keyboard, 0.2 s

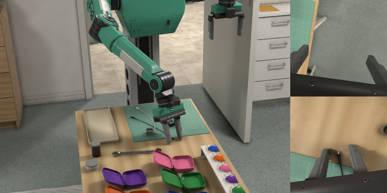R 76 866 1469, 19 94 -29, -83 0 -55, 38. L 296 577 1763, 0 100 0, 96 0 28, 110. Camera 879, -2 43 90, 100 4 0

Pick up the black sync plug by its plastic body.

R> x6
